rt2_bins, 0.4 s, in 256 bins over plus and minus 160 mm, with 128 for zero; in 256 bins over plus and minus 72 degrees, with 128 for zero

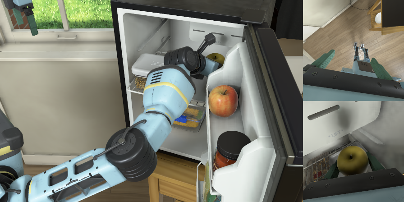R 741 -281 1331, 86 6 -50, 7 -100 -1, 73. L 351 252 1430, 0 0 -100, 0 -100 0, 110. Camera 15 -830 1906, 49 61 -62, 75 -66 -4

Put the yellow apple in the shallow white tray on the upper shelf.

0 154 132 98 128 129 132 99 128 128 128 128 128 128 0
